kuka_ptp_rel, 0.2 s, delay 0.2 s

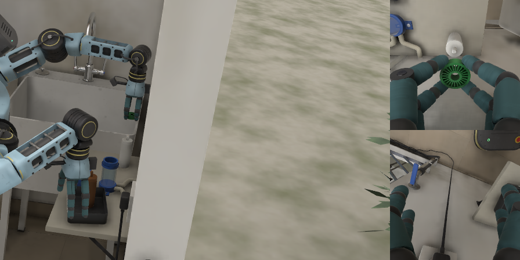R joints 83 115 -50 133 -63 112 115, 243 -403 1046, 0 0 -100, 0 100 0, 112, tips 19 -66 131, 19 66 131, -19 66 131, -19 -66 131. L joints 124 10 -122 54 -49 92 102, 570 103 1058, 0 0 -100, 39 92 0, 15, tips 19 16 130, 19 -16 131, -19 -15 130, -19 15 130. Torso joints 624. Base. Camera -143 -1748 1913, 43 81 -40, 90 -39 17

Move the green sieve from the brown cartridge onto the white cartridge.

L: PTP_REL {A1 -1.17, A2 1.54, A3 -0.71, A4 4.46, A5 -1.09, A6 -3.77, A7 1.79}
L: GRIP(0.0)
